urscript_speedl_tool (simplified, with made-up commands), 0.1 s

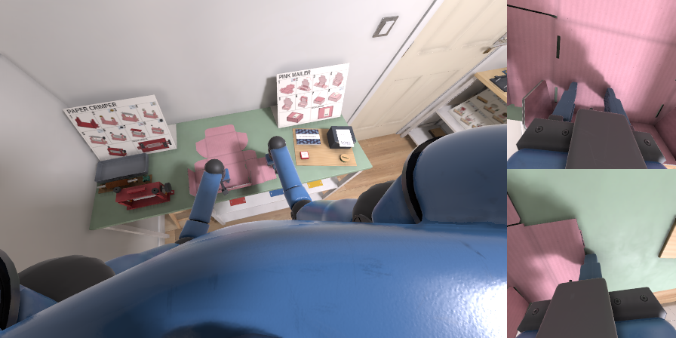R 115 856 431, 7 100 2, 97 -7 24, 0. L -168 852 339, -4 99 13, 97 0 24, 50. Base. Camera 1669, 0 90 44, 100 0 0

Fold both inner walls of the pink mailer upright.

right: speedl(in_tool([0.000, -0.001, -0.031, 0.00, 0.00, 0.00]), a=5)
right: rq_move(255)
left: speedl(in_tool([0.000, 0.000, 0.000, 0.00, 0.00, 0.00]), a=5)
left: rq_move(119)
set_base([0.000, 0.000, 0.00])
